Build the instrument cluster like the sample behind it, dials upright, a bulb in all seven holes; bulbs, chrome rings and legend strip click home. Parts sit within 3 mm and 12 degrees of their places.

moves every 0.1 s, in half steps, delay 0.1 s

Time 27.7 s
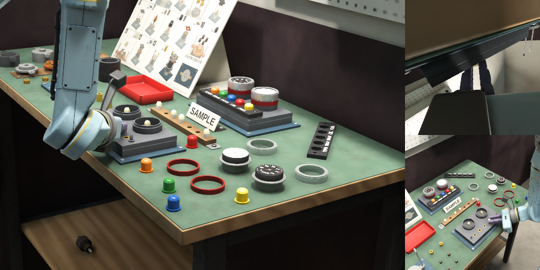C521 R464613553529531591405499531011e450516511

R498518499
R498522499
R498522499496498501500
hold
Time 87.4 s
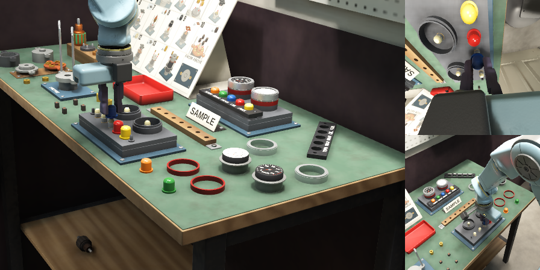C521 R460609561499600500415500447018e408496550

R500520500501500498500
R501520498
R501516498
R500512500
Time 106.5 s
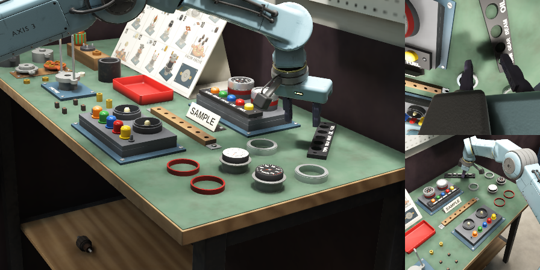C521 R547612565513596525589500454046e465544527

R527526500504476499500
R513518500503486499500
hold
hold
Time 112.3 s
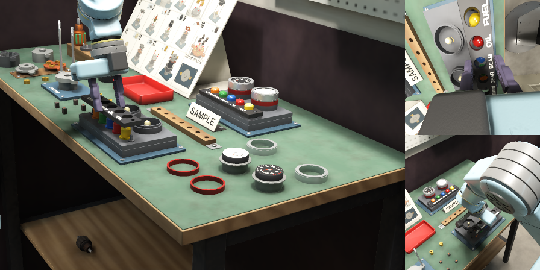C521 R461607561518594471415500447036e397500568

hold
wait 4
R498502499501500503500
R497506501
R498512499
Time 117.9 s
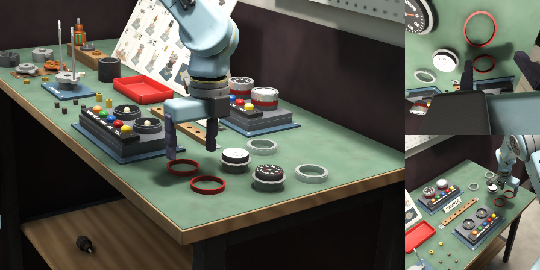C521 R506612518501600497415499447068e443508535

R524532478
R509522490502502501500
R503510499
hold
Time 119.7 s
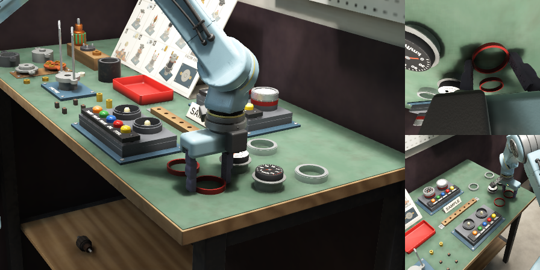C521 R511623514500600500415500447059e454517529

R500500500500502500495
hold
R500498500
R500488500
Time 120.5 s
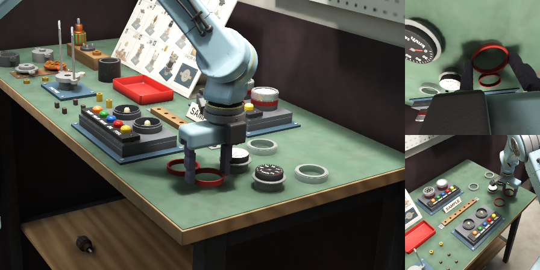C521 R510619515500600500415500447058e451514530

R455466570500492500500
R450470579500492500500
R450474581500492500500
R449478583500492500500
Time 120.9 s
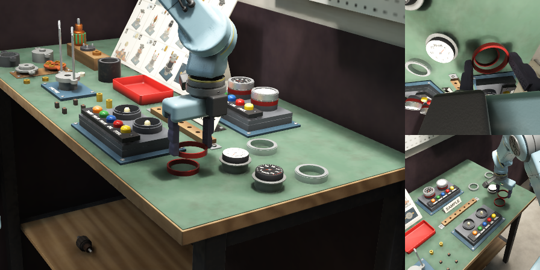C521 R502611529500600500418500443058e441507537

R449480583502492501500
R449486583502492501500
R447490582500492500500
R450496579500492500500
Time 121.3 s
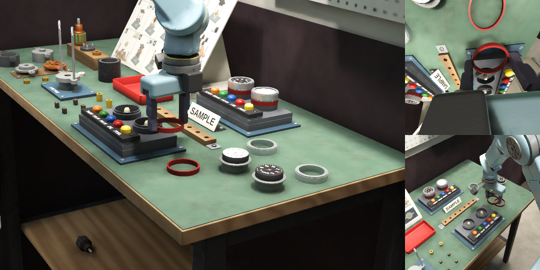C521 R491607547500600501422501438058e431502544

R458504569500492500500
R471514545500494500500
R483518526
R495512509
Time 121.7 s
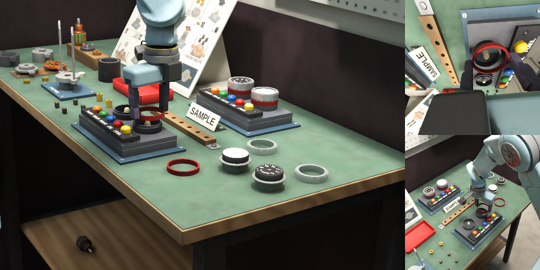C521 R482608561500600500425500434058e424500550

hold
hold
hold
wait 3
R500502500
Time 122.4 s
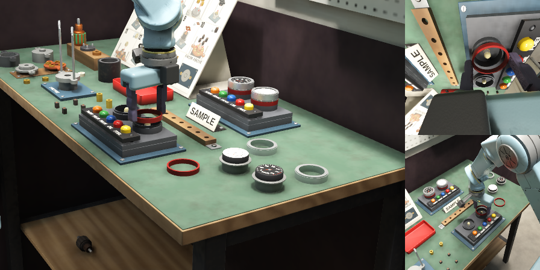C521 R481610562500600500425500434058e425501551

R499504502
R499506502
R500508500
R500510500
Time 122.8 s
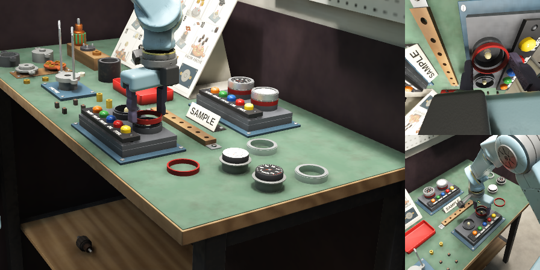C521 R481610562500600500425500434058e425501551

R502508501
hold
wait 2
R500502500
R500504500500498500510
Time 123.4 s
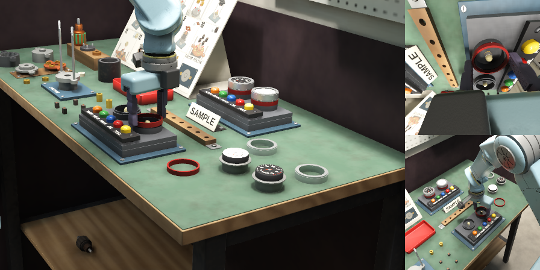C521 R481612562500600500425500434058e426502552

R498504499500498500506
hold
R500500500
hold
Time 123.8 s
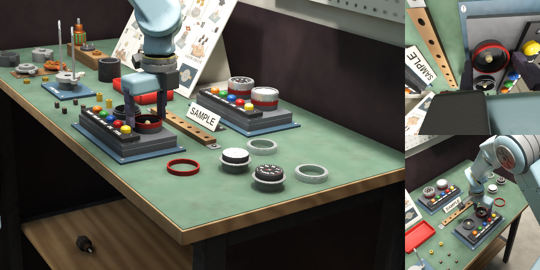C521 R481612562500600501426501433064e426502552

R502496501
R502490501
R502482501
R503476497500500500504
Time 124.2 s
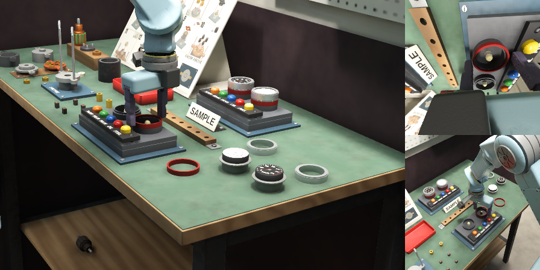C521 R481611562500600500426500433064e426502552

R512476481
R525486460
R538500439
R546512426
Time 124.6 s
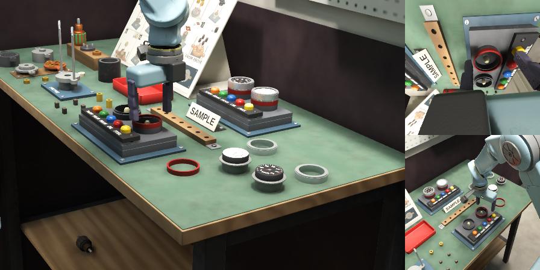C521 R484607558500600501426501433068e425500549

R550520421
R549526423
R543532428
R537532442
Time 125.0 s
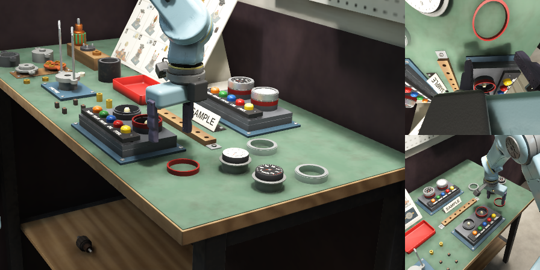C521 R495612540500600501426501433068e435504542

R523530461
R512524481500500500500
R504512495
hold
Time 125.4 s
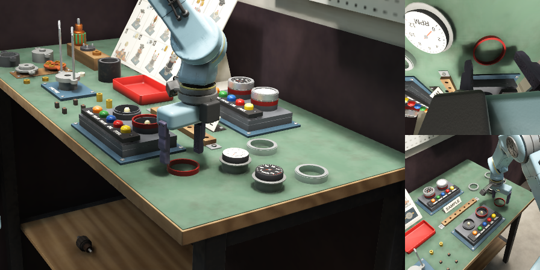C521 R500618533500600501426500433068e443509538

hold
R500500500
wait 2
R500506500
R500514500
R499520502
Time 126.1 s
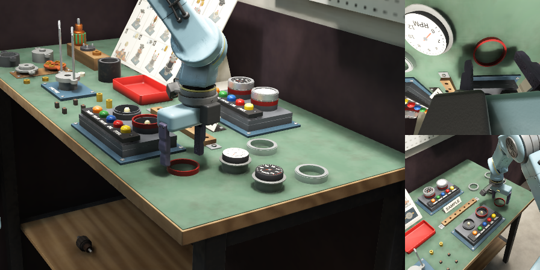C521 R500618533500600501426501433068e443509538

R500522500
R500516500
R500510500500500500487
R498504499
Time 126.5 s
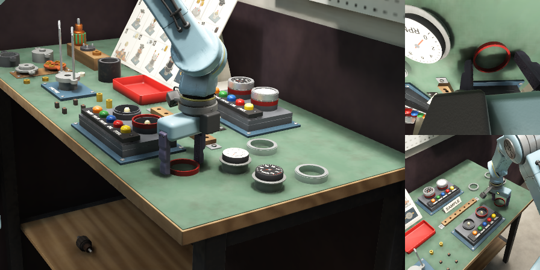C521 R500622533500600501426500433068e445511538

R499502497
hold
hold
R500500500500500500496
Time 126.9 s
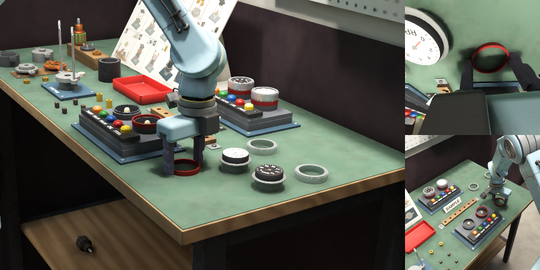C521 R500623533500600501426500433058e446511538

hold
hold
hold
R500488500
R499474502
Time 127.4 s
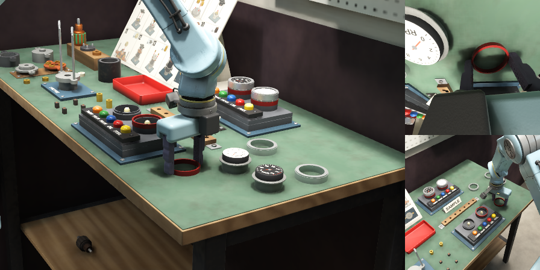C521 R500623533500600501426500433058e446511538

R495460509
R488450519
R472446542
R459448563
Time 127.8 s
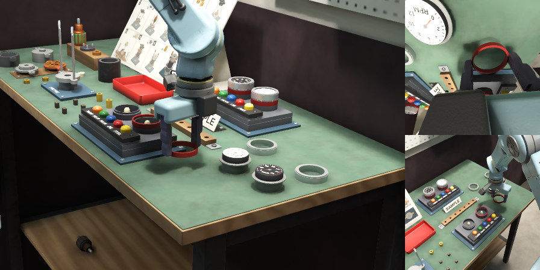C521 R498613536500600501426501433058e440507539

R450458579
R449472583
R445482588
R444488587
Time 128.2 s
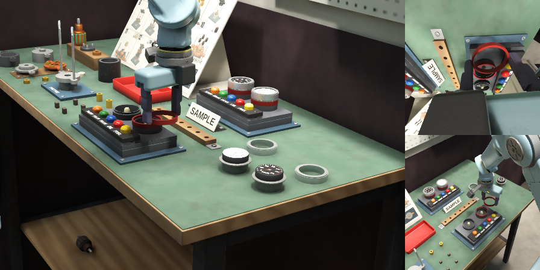C521 R487605553500600501426500433058e428500545

R445494588
R446502586
R450512581
R455518572
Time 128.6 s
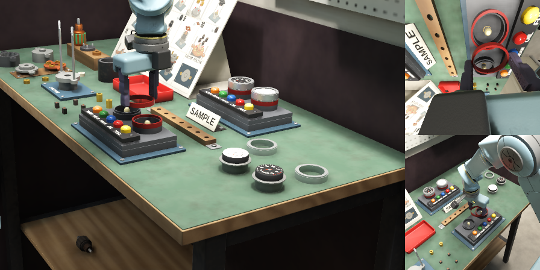C521 R475605571500600500426500433058e419499553

R470522549
R483522526
R495514509
hold
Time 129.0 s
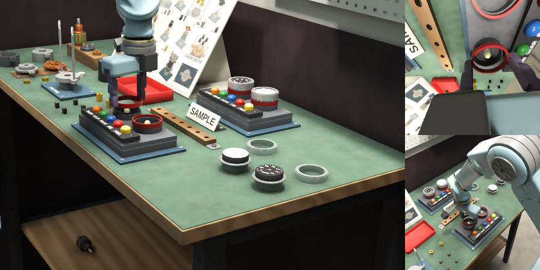C521 R470609581500600500426500433058e416501559

hold
R500500500
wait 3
R498502499
R497504501
R497508501
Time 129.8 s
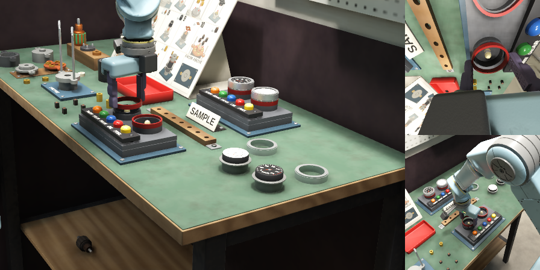C521 R469610581500600501426500433058e416501559

R497510501
R500510500
R500506500
R500504500
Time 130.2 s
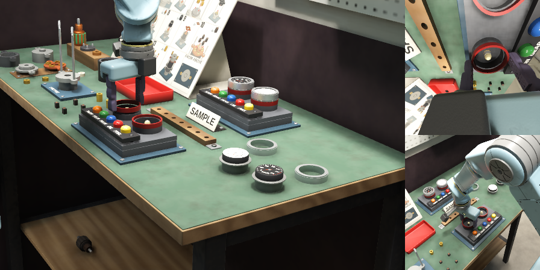C521 R469611581500600500426500433058e417502560

hold
hold
hold
R500502500
R500504500500502500510
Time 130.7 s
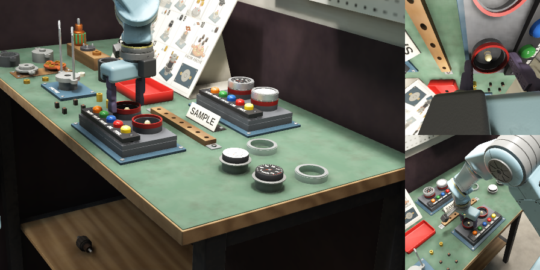C521 R469612581500600501426500433058e417502560

R500502500500502500506
R500500500500500500500
hold
hold
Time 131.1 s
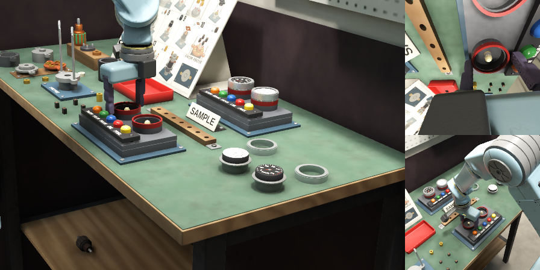C521 R469612581500600500425500433064e417502560

R502496501
R504492501
R502482501
R503474499500500500493
R517468484500498500500
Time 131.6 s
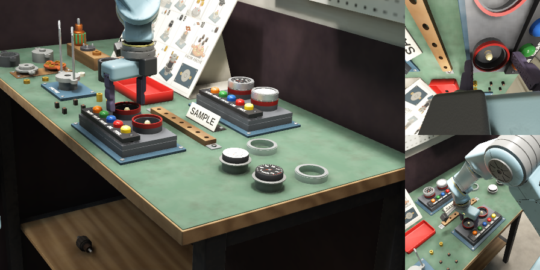C521 R469611581500600500425500433064e417501560

R535470469
R555478450500496500500
R567486439500496500500
R573492435500496500500
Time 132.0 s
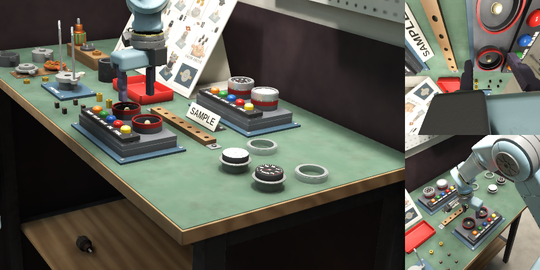C521 R476604575500600501427500432057e419500555

R576496431500494500500
R576500431500494500500
R576502431500496500500
R573506433500496500500
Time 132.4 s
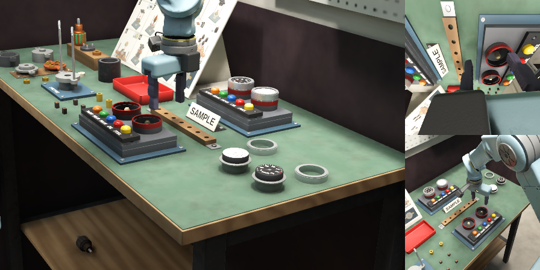C521 R492603560500600501429500429057e429503549

R573508433498496499500
R573512435498496499500
R573516433500496500500
R568524437500496500500
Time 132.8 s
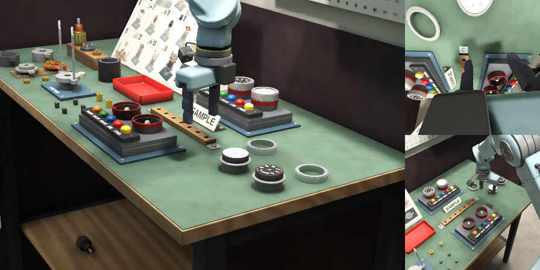C521 R508605546499600500432500427057e441509543

R558528447501496498500
R537528468501496498500
R521524481
hold
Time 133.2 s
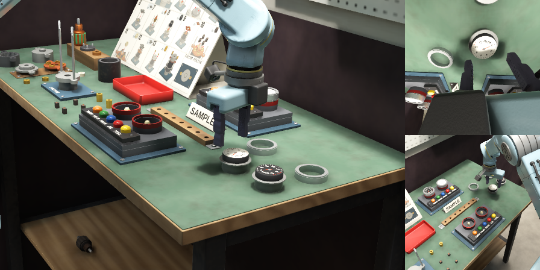C521 R520610535500600501434500425057e451517537

R503504499500500500500
hold
hold
hold
R501504503
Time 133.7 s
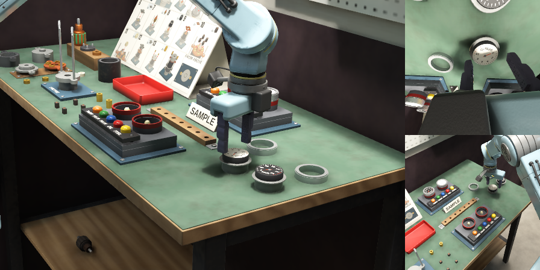C521 R521612534500600501434500425057e452518537

R503512505
R503522505
R501526503
R499520497
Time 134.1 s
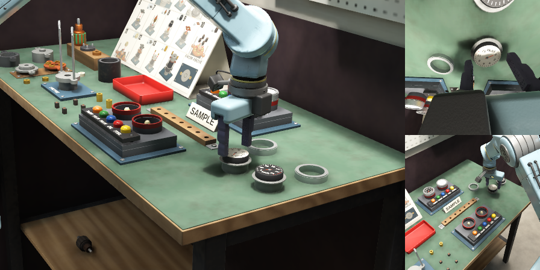C521 R522615535500600501434500425057e454520537

R499512497500500500486
R499504497
hold
R498500499
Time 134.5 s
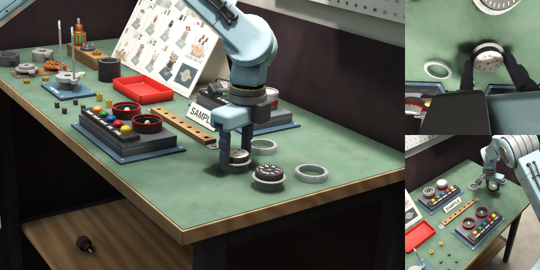C521 R521618534500600501434500425051e455521537

hold
R500500500500500500493
R500500500500500500504
hold
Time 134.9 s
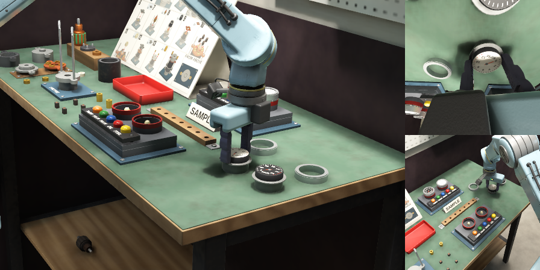C521 R521618534500600501434500425047e454521537

hold
R500488500
R497476501500502500500
R488468505500516500500
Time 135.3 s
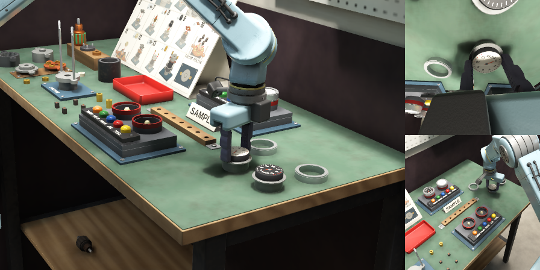C521 R521616534500600501434500425047e454520537

R475466513500530500500
R456464522500546500500
R442462530500558500500
R435464534500562500500
